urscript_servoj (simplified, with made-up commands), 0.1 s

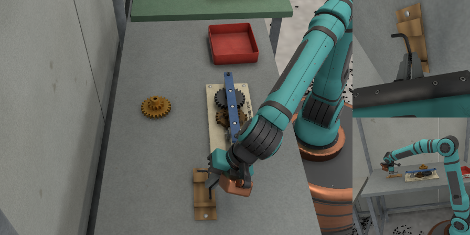R joints -62 7 100 -29 57 -23, 486 593 54, 49 6 -87, -86 -11 -50, 5. Camera 469 1198 971, 11 -67 -73, -99 -13 -4
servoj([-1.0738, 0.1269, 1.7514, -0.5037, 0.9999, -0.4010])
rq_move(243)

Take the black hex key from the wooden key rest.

servoj([-1.0752, 0.1149, 1.7012, -0.4868, 1.0556, -0.4337])
rq_move(255)
